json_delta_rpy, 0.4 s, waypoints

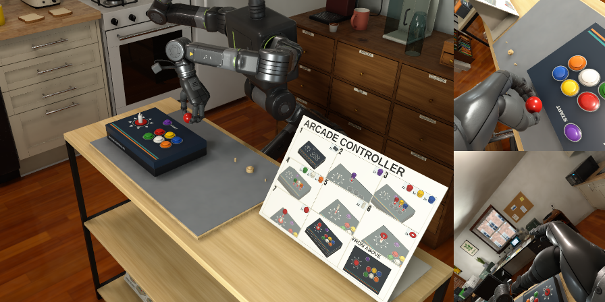R 397 -114 468, 34 94 -3, 93 -33 16, 96, tips 15 -12 123, 21 106 124, 4 106 125, -13 107 122, -28 104 102. L 468 294 112, 5 -23 -97, 25 -94 24, 28, tips 15 -22 124, 24 -65 125, 6 -64 125, -10 -41 57, -22 -41 51. Camera 1039 1645 909, -39 -75 -54, -89 46 0

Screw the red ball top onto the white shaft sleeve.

{"right": {"position": {"x": -0.2, "y": -0.9, "z": -0.1}, "rotation": {"roll": 0.0, "pitch": -0.1, "yaw": 0.0}}, "left": {"position": {"x": 73.2, "y": -61.3, "z": 23.4}, "rotation": {"roll": -0.2, "pitch": -0.3, "yaw": 16.5}, "grip": 0.13, "thumb": {"thumb_x": 2.0, "thumb_y": -15.0, "thumb_z": -3.0}, "index": {"index_x": -1.2, "index_y": 7.8, "index_z": -2.0}, "middle": {"middle_x": -0.3, "middle_y": 6.1, "middle_z": -2.3}, "ring": {"ring_x": -0.5, "ring_y": -0.4, "ring_z": -0.4}, "little": {"little_x": 0.3, "little_y": 0.0, "little_z": -0.2}}}
